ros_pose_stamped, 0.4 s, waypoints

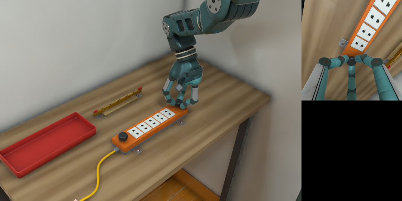R 406 -113 49, 11 1 -99, 99 1 11, 18, tips 0 -18 152, 15 9 152, -14 8 151. Base. Camera -174 577 733, 57 -56 -61, -67 -74 5
pose: {position: {x: 0.4058, y: -0.1134, z: 0.0491}, orientation: {x: 0.703, y: 0.709, z: 0.044, w: 0.035}}
gripper: {position: 0.0179}
thumb: {thumb_x: 0.0000, thumb_y: -0.0179, thumb_z: 0.1516}
index: {index_x: 0.0148, index_y: 0.0085, index_z: 0.1516}
middle: {middle_x: -0.0145, middle_y: 0.0084, middle_z: 0.1512}
base: {forward: 0.0000, left: 0.0000, turn_left: 0.000}

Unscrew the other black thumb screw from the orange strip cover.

pose: {position: {x: 0.4052, y: -0.1127, z: 0.0483}, orientation: {x: 0.294, y: 0.954, z: 0.052, w: 0.017}}
gripper: {position: 0.0039}
thumb: {thumb_x: 0.0000, thumb_y: -0.0032, thumb_z: 0.1440}
index: {index_x: -0.0037, index_y: -0.0022, index_z: 0.1400}
middle: {middle_x: 0.0016, middle_y: -0.0017, middle_z: 0.1412}
base: {forward: -0.0005, left: 0.0000, turn_left: 0.000}
